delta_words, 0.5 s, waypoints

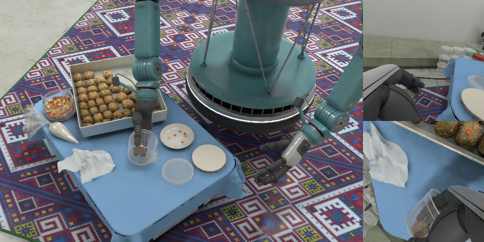R -106 775 651, -2 7 -100, 0 100 8, 30, tips 15 24 124, 21 68 125, 4 70 126. L 235 814 634, -73 66 18, 24 0 97, 95, tips 15 8 124, 21 -102 125, 4 -102 126. Camera 851, 1 72 70, 100 -2 0

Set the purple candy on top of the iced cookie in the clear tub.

R left 1 up 6 away 7 tipnear 6 close 15t500505499i500498500m500497499 L close 1t500500501i500500500m500501500
